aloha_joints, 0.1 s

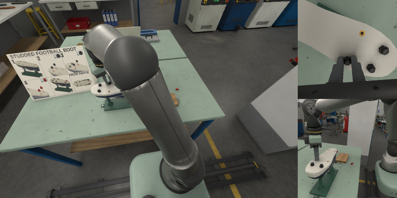R joints -47 27 -22 86 10 69 172, 505 287 180, 0 0 -100, -52 85 0, 15. Torso joints 447. Camera 6 138 631, 60 -10 -79, -16 -99 0
[-0.825, 0.472, -0.381, 1.507, 0.182, 1.202, 3.008, 0.13, 0.447]

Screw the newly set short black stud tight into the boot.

[-0.825, 0.472, -0.381, 1.507, 0.181, 1.202, 3.008, 0.27, 0.447]
